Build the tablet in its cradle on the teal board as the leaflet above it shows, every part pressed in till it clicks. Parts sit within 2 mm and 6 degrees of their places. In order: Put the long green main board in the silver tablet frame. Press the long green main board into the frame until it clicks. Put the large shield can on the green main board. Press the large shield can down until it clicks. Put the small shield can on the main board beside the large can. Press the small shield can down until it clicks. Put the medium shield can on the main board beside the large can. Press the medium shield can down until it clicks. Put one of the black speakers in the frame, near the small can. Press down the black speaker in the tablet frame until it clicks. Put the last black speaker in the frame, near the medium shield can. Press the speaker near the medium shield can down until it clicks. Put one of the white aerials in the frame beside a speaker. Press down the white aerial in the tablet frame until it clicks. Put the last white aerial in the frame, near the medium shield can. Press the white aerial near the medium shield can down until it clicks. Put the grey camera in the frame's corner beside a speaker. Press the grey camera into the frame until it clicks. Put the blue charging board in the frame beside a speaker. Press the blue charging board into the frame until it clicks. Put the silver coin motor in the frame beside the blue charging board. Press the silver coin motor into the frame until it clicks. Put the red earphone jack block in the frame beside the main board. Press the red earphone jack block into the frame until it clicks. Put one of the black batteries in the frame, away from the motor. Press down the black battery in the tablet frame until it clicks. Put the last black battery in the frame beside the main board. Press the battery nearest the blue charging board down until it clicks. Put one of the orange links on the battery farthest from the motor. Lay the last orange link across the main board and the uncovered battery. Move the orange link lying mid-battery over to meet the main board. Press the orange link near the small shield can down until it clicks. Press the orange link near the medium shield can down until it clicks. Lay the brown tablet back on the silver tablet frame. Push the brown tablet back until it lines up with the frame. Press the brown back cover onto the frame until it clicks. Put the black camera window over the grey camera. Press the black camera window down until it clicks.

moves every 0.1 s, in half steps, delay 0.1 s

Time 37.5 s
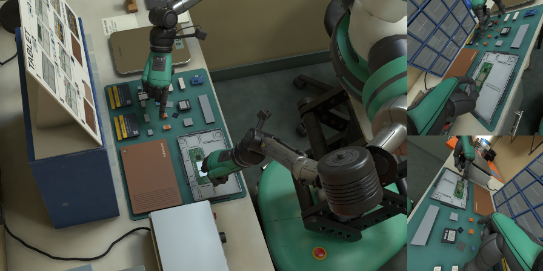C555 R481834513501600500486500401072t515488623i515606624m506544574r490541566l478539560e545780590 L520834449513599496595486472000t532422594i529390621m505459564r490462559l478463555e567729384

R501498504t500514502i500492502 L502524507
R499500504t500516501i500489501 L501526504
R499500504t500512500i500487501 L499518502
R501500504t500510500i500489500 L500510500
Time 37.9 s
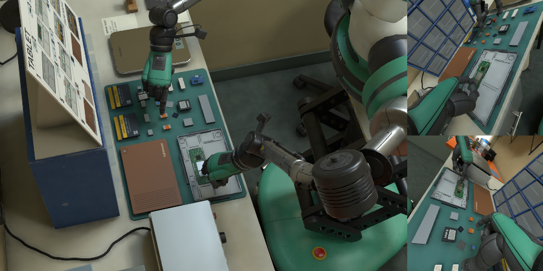C555 R481834514501600500486500401049t515504624i515593625m506544574r490541566l478539560e545780591 L520838450513599497595486472000t532422594i528391622m505459564r490462559l478463555e566733385

R500500506t500512500i500488500 L502506499
R499502504t500514500i500489500
R497504503t500511500i500489500
R497506503502500501500t500509500i500488500
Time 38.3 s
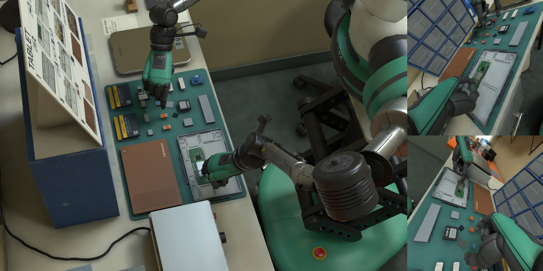C555 R481834515501600500486500401026t515520625i515577626m506544574r490541566l478539560e545780591 L520838450512599497595487472000t532422594i529390621m505459564r490462559l478463555e566734384

R499506502t500508500i500488500
Rt500509500i500487500
R500502500t500504500i500496500
Rt501505499i501493499m500500499r500500499l501500499
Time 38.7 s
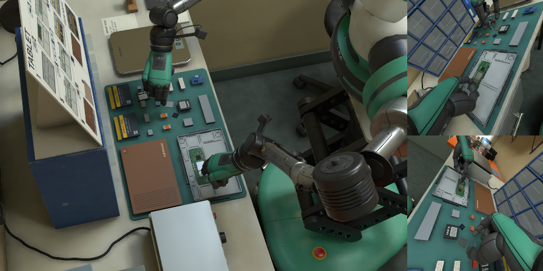C555 R481835515500600500486500401012t515528625i515565626m507544574r490541566l478539560e545780591 L520838450512599497595488472000t532422594i529390621m505459564r490462559l478463555e566734384

Rt500502500i500496500m499500500r500499501l501500500
Rt500504500 Li501499500
Rt500501500i500498500r500500501
Rt500502500i500499500 L500506500
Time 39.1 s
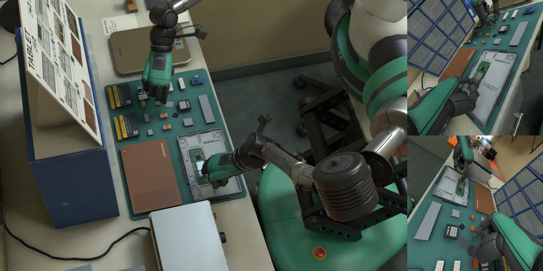C555 R481835515500600500486500401006t515531624i516561626m506544574r490540566l479539560e545780591 L520838450512599497595488472000t532422594i529390622m505459564r490462559l478463555e566734384

R498498499 L502514501
R498496499m501500500 L502522501
R498500499t500501500 L502530499
R498506499 L503536497
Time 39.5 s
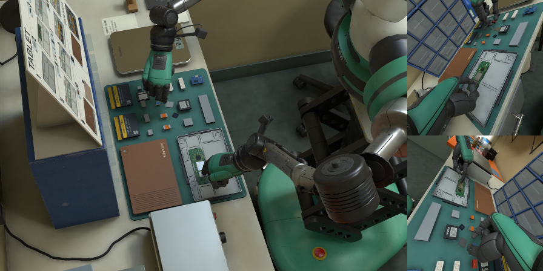C555 R481834515500600500486500401005t515532624i516561626m507544574r490540566l479539560e545780591 L520839451509600498595491471000t532422594i528391622m505459564r490462559l478463555e567736383

L503536497i502498499
R494506500499500498500 L503532497
R494504500 L499514498i503498499
L499498498
